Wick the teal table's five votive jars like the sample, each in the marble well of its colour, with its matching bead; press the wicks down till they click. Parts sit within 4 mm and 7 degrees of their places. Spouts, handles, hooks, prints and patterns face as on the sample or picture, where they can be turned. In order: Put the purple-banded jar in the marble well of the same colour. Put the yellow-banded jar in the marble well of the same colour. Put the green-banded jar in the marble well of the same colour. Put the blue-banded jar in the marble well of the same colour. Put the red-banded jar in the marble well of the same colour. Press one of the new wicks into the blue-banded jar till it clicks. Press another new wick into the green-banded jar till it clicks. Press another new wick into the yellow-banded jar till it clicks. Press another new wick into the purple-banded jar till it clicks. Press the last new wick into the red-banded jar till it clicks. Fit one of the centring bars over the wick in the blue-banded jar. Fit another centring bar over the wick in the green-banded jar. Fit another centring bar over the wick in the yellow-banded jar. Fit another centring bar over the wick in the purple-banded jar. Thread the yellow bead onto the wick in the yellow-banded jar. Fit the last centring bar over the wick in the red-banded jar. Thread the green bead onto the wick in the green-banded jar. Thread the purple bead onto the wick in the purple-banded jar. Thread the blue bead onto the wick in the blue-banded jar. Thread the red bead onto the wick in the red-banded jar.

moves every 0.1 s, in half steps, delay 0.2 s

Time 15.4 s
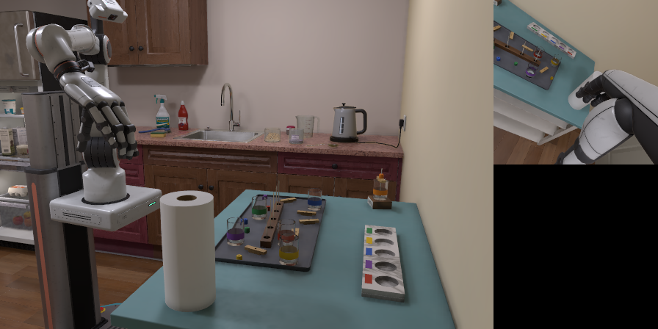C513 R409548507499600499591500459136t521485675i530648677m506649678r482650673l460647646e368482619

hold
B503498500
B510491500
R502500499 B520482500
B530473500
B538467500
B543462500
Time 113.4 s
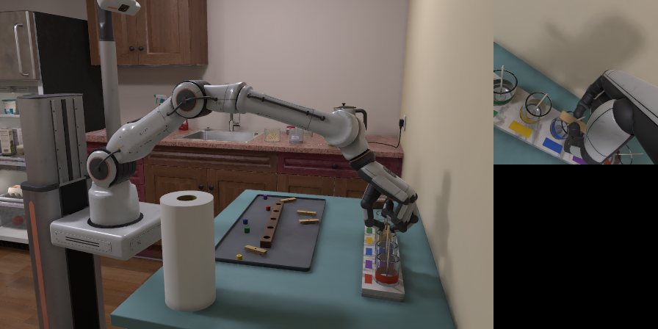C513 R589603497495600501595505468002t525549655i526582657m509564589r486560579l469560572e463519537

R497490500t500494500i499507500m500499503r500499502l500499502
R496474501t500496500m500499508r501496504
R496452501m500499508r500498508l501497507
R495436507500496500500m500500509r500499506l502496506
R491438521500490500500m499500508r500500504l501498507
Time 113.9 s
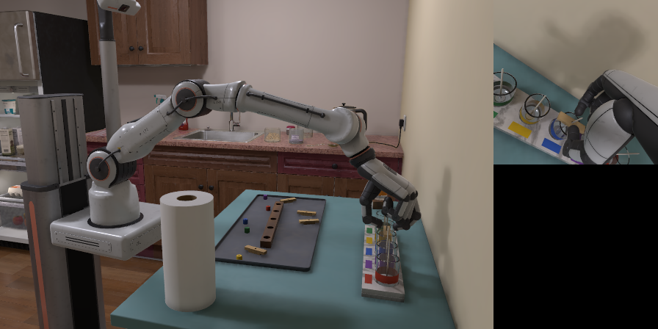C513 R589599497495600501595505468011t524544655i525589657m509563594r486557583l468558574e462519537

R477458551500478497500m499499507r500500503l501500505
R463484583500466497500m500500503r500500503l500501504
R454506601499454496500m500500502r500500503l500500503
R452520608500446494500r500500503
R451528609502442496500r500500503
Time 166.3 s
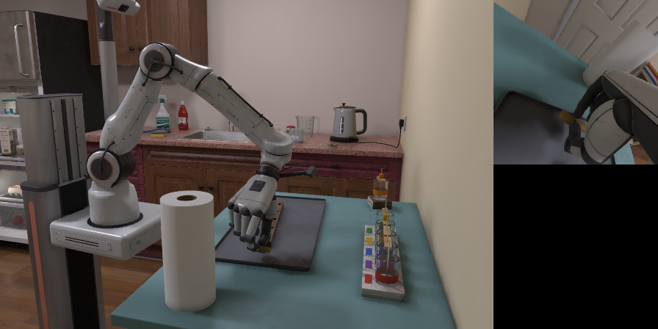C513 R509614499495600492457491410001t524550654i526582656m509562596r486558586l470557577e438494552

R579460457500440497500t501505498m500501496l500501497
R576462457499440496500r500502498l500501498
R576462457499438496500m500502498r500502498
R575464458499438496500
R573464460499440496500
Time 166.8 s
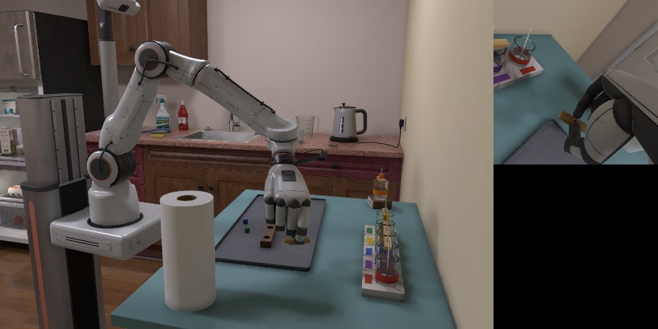C513 R531604487499600492511492401001t524550654i526582657m509563590r486559581l469559573e436493550

R572464461499442496500
R566466463499448496500
R560468465500452494500
R555472467500456494500
R553472466500460494500
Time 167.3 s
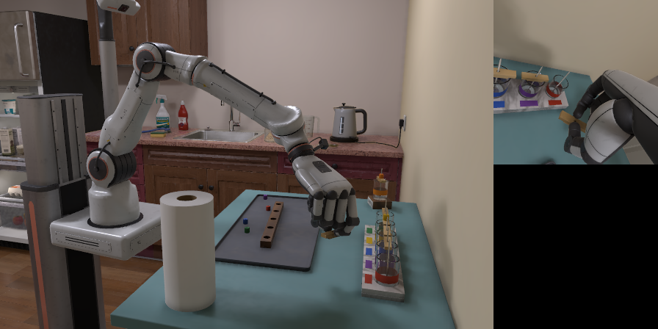C513 R551595476503600492560492420001t524550654i526582657m509564589r486560580l469559572e436494543

R552474469500464497500
R551474470500464497500
R555476469502464496500
R560476465500462494500
R560484468502466496500
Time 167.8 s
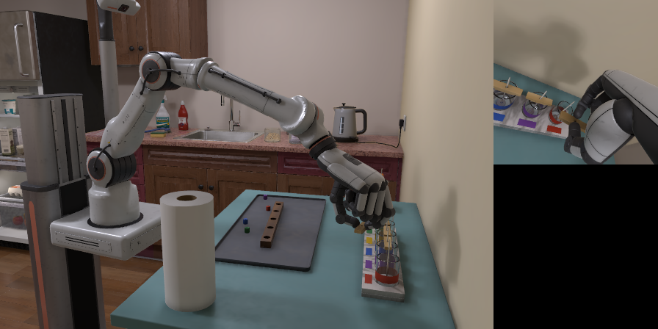C513 R566588468506600494584492447001t524550654i526582657m509564589r486560580l469559572e442500535

R546498474502474496500
R533508483502484496500
R515508493
R504502499500498497500
R498498501
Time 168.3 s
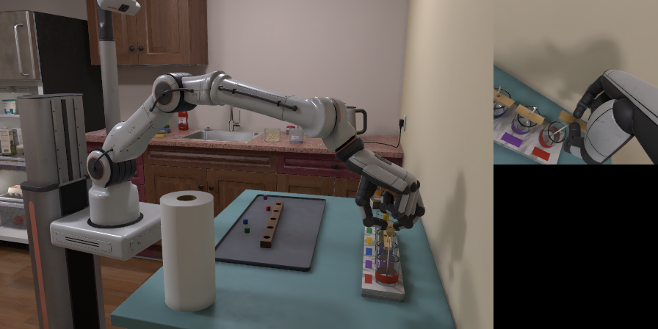C513 R578587461507600496594492468001t524550654i526582657m509564589r486560580l469559572e453515524

R498498501500500497500
hold
hold
R497512503
R497526503
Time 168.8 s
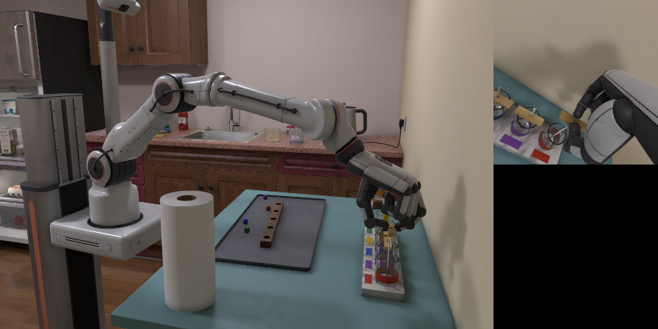C513 R579587461509600496594490468001t524550654i526582657m509564589r486560580l469559572e453514524

R497532503
R497528500
R496534501
R498540501
R498542501
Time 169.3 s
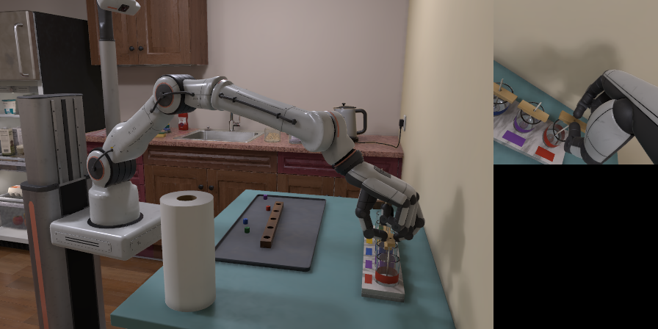C513 R578594461509600496594490468001t524550654i526582657m509564589r486560580l469559572e453515524

R498534501500500500500t501504499i500496499r500501499
R497520500t500501500i500499500
Rt500499500i500501500r500499500
Ri500502500r500499500
R498496501t500498500i500502500
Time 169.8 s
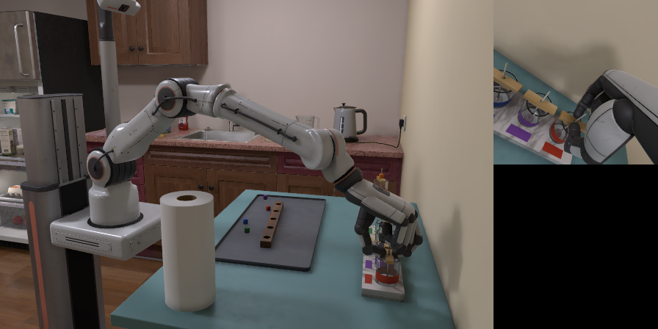C513 R578603461509600496594491468002t524550655i526582657m509564589r486561580l469559572e455517523

R498494501t500497500i500503500
R498490501t500494500i499506500m500499504r500499502l500499502
R498472501t500496500i499506499m500498509l501496504
R497452503m500498511r500498508l501498507
R491436508500498500500m500500509l501499505
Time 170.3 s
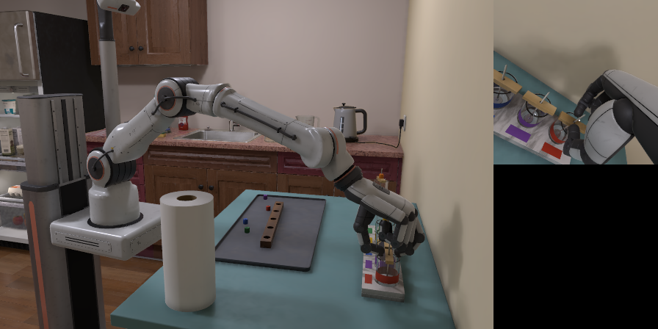C513 R578602461509600496594491468009t524545655i525588657m509563592r486559581l469558574e454517523

R480440520501494502500m500500506l501500503
R458460543500486503500i500499500r500500503l500500502
R436486567500478503500m500500502r500500503l500500502
R422506584501472502500r500500503l500500502
R416520589503470503500m500500501r499500503l501500502
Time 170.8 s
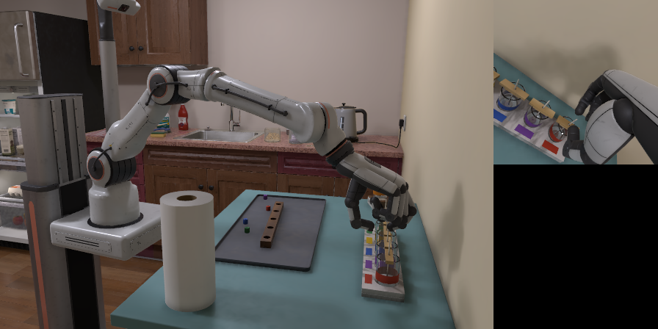C513 R572589468508600496596491475011t524543655i525590656m509562604r486557589l469556581e449509527

R416528589502466506500r499500503l501500503
R416528589502464506500r500500502
R414528590504462505500
R417528591504462505500
R415530592502460506500
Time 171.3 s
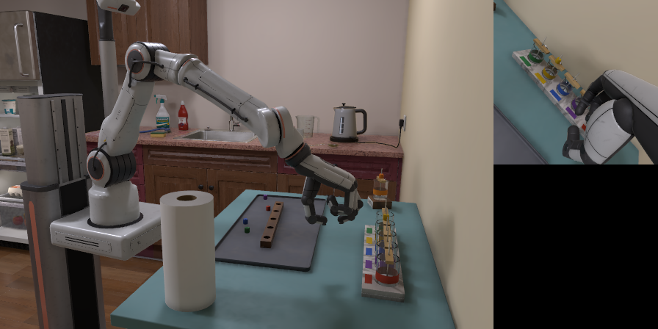C513 R550595491507600497600493505011t524543655i525590656m509561605r486557594l470556584e433494537

R417528591502462506500
R414530590502462506500
R414530590502462506500
R415530592502462506500
R417528591502466506500
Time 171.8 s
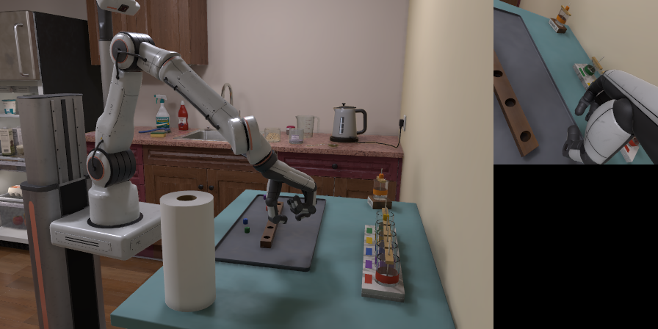C513 R527603516504600498592497539011t524543655i525590656m509561605r486557594l470556584e421487545

R417528591502468506500
R420528585501472504500
R436526570501478504500
R453524550501484504500
R475516526
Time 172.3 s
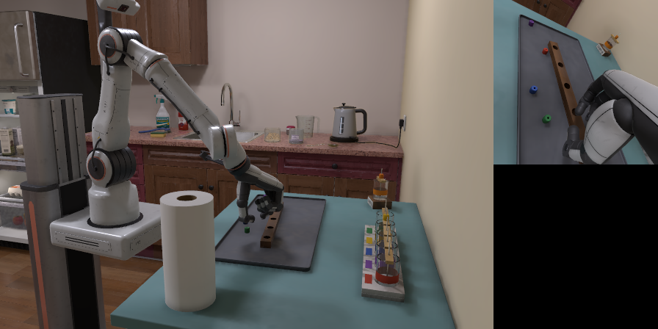C513 R506610539502600498577500564011t524543655i525590656m509561605r486557594l470556584e410484552

hold
hold
hold
R495518504
R492536506
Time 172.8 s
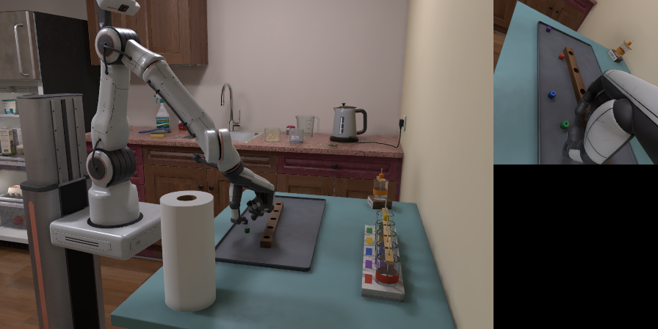C513 R501613544501600498574501567011t524543655i525590656m509561605r486557594l470556584e408483554

R494542505
R497536503t500503500i500497500
R498518501t500505500i501495500
hold
Rt500503500i501495500
